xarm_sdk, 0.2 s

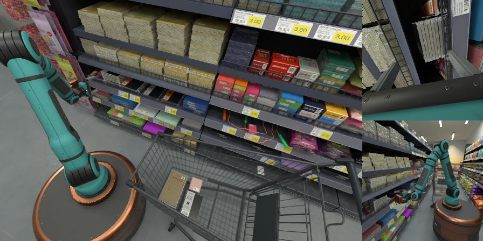R 586 487 657, 97 13 -19, -19 -3 -98, 106. Base. Camera -10 -597 1497, 57 29 -76, 50 -87 4
arm.set_servo_cartesian([585.9, 487.2, 657.4, -101.2, -0.3, -82.4])
arm.set_gripper_position(821)
base.move(0.0, 0.0, 0.0)

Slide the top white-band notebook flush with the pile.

arm.set_servo_cartesian([553.7, 483.4, 666.0, -101.3, -0.3, -82.5])
arm.set_gripper_position(849)
base.move(0.1, 0.0, 0.0)
